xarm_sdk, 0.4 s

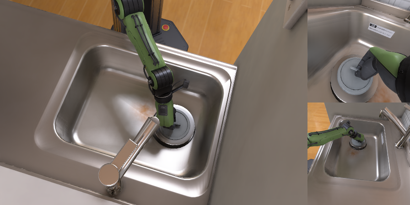R 608 -217 46, 11 32 -94, 79 -61 -11, 0, tips 15 38 124, 16 56 125, 7 45 63, -10 43 56. Camera 859 -511 1134, -31 23 -92, 47 88 6
arm.set_servo_cartesian([608.4, -217.0, 45.7, -173.3, -18.7, 50.2])
arm.set_gripper_position(0)
arm.move_thumb(14.6, 37.8, 123.7)
arm.move_index(16.4, 56.2, 124.6)
arm.move_middle(6.6, 45.0, 62.6)
arm.move_ring(-10.1, 42.9, 55.5)

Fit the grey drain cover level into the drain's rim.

arm.set_servo_cartesian([607.7, -216.9, 30.8, -173.7, -19.4, 50.2])
arm.move_thumb(18.7, 55.4, 117.3)
arm.move_index(19.2, 38.0, 116.2)
arm.move_middle(6.5, 45.0, 62.4)
arm.move_ring(-10.1, 43.0, 55.4)
